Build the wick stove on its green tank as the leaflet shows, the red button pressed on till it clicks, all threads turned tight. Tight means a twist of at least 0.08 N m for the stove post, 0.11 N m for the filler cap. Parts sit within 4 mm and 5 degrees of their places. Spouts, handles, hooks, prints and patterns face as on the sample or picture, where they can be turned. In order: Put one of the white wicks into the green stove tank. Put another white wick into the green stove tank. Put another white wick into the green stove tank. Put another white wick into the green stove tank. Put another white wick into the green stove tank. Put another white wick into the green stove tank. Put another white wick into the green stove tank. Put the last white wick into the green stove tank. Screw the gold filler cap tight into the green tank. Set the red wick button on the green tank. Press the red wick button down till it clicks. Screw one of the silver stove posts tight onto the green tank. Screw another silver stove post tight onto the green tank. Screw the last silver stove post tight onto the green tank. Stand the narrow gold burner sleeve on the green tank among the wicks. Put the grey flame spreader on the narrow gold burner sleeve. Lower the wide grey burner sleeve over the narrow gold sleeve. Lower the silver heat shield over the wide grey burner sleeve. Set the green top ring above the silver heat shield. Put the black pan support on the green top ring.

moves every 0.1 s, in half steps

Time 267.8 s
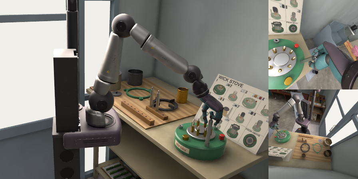C522 R594648533499600500597501475014t515526624i515567625m506543573r490540566l479540559e491554554

R498498498500416498500
R500498498502412498500
R500498500502406498500
R500498500502392498500
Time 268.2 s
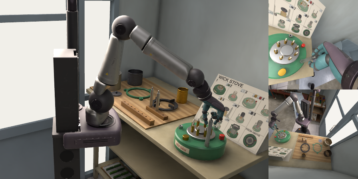C522 R594647533499600499598502521014t515526624i515567625m506543574r490540566l479539560e493554544

R500498500502374498500
R500498500503386496500
R498500498503422496500
R496502499502462498500
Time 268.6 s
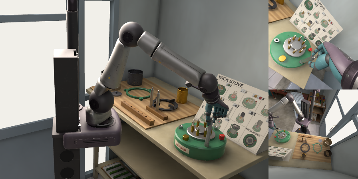C522 R594647533500600499573501569014t515526624i515567625m506543574r490540566l479539560e501558534

R496502499
hold
hold
R498500500500502500500t500504500i500495500
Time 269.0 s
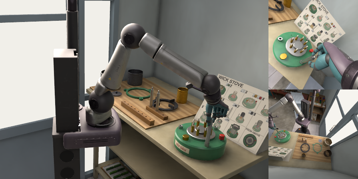C522 R594647533500600500565500576014t515526624i515567625m506543574r490540566l479539560e502559532

R498500500500504500500
R498500502500508500500t500504500i500495500
R498502500500512500500t500504500i501495500
R498502500500518500500i501495500
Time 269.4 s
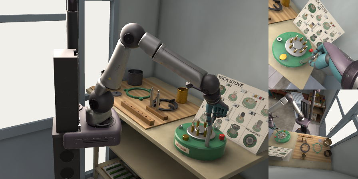C522 R594647533500600500568500574007t515531624i516561626m506543574r490540566l479539560e502559533

R498502500500526500500t500504500i501495500
R498502500500540500500t501509497i501490496m500500499r500500499l500500499
R496502499500554500500t502520493i503480491m500500497r500500497l500500497
R496502499500562500500t504528488i505472486l501500497
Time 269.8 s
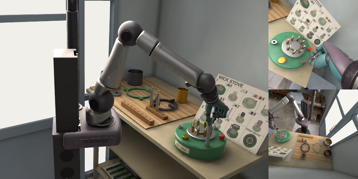C522 R594647533500600500580500560004t515532624i516559625m506543573r490540565l479539559e499557536

R496500499500568498500i505474487m500500497r500500497
R498500500498568498500t504528488i505473487m500500497r500500497l501501497
R498500500498570498500m500500497
R498500500498570500500m500500497r500500497
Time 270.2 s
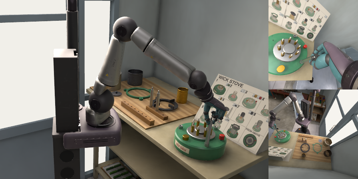C522 R594647533500600500597500526003t515533624i517559625m507543569r490540561l479540555e493554543

R498500500500570500500m500500497r500500497l500500498
R498500500500570500500
R498500500500570500500m500500497r500501497l500500498
R498500502500570500500
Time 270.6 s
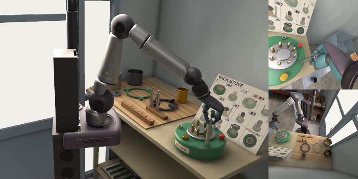C522 R594647532500600500599500488003t515533624i517559625m507543566r490540559l479540553e491553550

R498500502500570498500
R498500500500570498500t505527489m500501498r500501499l500501499
R498500500498570500500
R500500500498570500500
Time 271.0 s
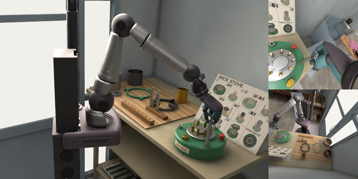C522 R594647533500600501588500453003t514533624i517559625m507544563r490542557l478541552e492554558

R500500500498572500500m500501499r499501499l500501499
R500500500498572500500
R500500500498572500500
R500500500500570500500
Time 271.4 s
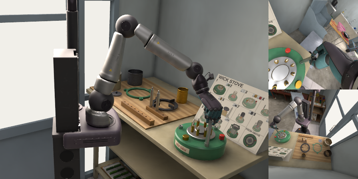C522 R593647533500600500564500423004t514533624i517558625m507545562r490542556l478542551e496556567

R500500500500570500500
R500500500500570500500t506527488r500501500
R500500500500570500500
R498500500500570500500t509528488
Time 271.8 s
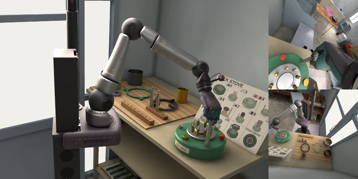C522 R594647533501600500531500405004t512533624i517558625m507545562r490543556l478542551e503560575

R498500500500564500500
R498500500500546502500
hold
R498500500502512500500t512528488
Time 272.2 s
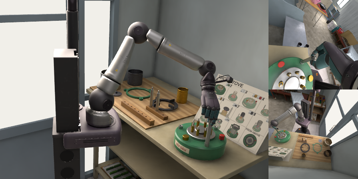C522 R593647533500600499504499400003t511533623i517558625m507545562r490543556l478542551e509565579

hold
hold
hold
R498500500500496500500t507515496i501486495
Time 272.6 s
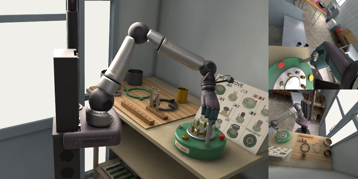C522 R593647533501600500502500400003t511533623i517558625m507545562r490543556l478542551e509565579

R498500500500490502500t499500500i500499500
R498500500500480502500t500498500i500502500
R498500498500468500500t500496500i500504500
R498500498500436500500t502494500i499506500m500499503r500499502l500499501
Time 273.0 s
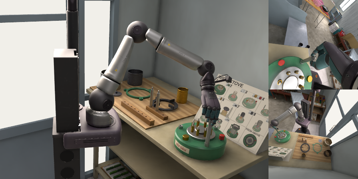C522 R594647533500600500514500401008t511530624i517562625m507545562r490543556l478542551e507563578

R498502498500402500500t503495500i498506499m500499506r500500504l501498505
R498502500500380500500t503497501i498504500m500500507r500499505l500499504
R498502500500374500500t503500501m500500506r500499503l501498504
R498500500500382500500m500500502r500497504l501499504
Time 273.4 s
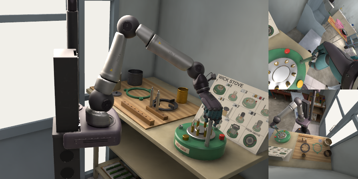C522 R594648533499600500562501422015t514526624i515567625m507544569r490542561l478540555e497556568

R498500500500396498500m499500502l501499504
R498498500500408498500m499500502r500499503
R498498498500416498500r500500502
R500498498500418498500m500500502r500500502l500500501
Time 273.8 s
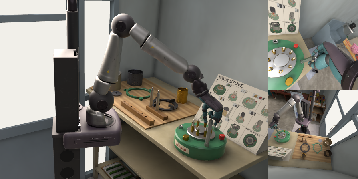C522 R593648533499600500594501465014t515527625i515567626m506544572r490540564l479539559e491554556

R501500496500418498500m500500502
R500500498500418498500
R500500498500410498500
R500498500500398498500m500500501
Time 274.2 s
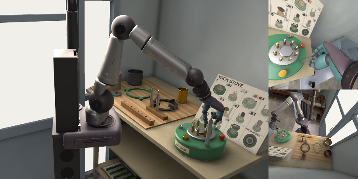C522 R594648533499600499599502516014t515527625i515567626m506544573r490540566l478539559e492554546

R500498500503400496500
R500498500503428496500
hold
hold
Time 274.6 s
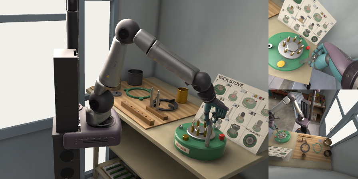C522 R594647533500600500586500551014t515527625i515567626m506544574r490540566l478539559e496556538

hold
hold
R498502500500502500500t500505500i500496500
R498502500500504500500t500506500i500495500
R496502499500508500500t500506500i500494500
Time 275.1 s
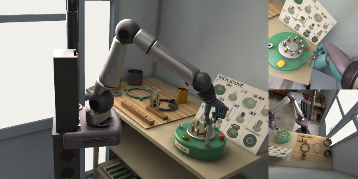C522 R594647533500600500586500551010t515530625i515565626m506544574r490540566l478539559e497556538

R496502499500510500500t500501500i500494500
R498502500500518500500t500500499i500494500
R498502500500526500500t501508498i501494498
R498502500500540500500t502520494i503484494m500500498r500501498l500501498
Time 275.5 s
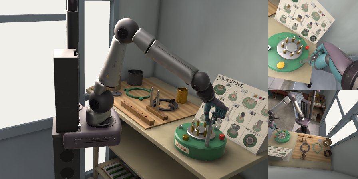C522 R594647533500600500590500544007t514530625i515560626m506544574r490540566l478539559e495556539

R496502499500550500500t504531488i505476488m500500497r500500497l501500497
R498500500500560500500t504532487i505473487l501501497
R498500500500564500500t505528489i505476489m500500497r500500497l501501497
R498500500500566500500t506525491i504479491m500500497r500500497
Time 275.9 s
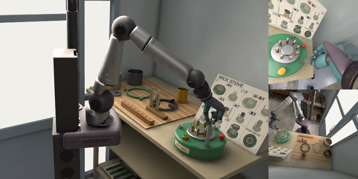C522 R594647533500600500598500520003t512533624i516559625m506544571r490540563l479539557e492554544

R498500500498566500500t508524491i504480492m500500497l500500498
R498500498498566498500m500500497r500500497l500500498
R498500500500566498500t509520493i501482493m500500497l500500498
R498500500500566498500t510522492i500480491m500500497r500501497l500501498
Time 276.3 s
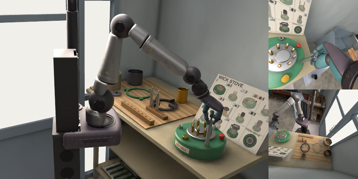C522 R594647533499600500599500484002t510535624i520559625m506544568r490540560l479540554e491553552

R498500500500566500500t512524491i501478490m500500497l500501498
R499500496500568500500t514527489i503476489m500500497
R497498495498566500500t516529487i504475488r500501499
R497498495498562500500t517530487m500501498l500501499
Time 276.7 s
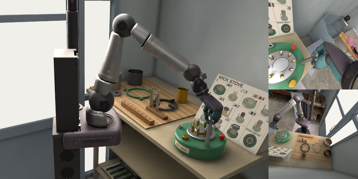C522 R594648533500600501585500448001t507535623i517558625m506544564r490541557l478541552e492554560

R497498495498554500500t518529487r500501499
R497498495498550500500
R495498495500546500500t521529487r499501499
R495498495500546500500
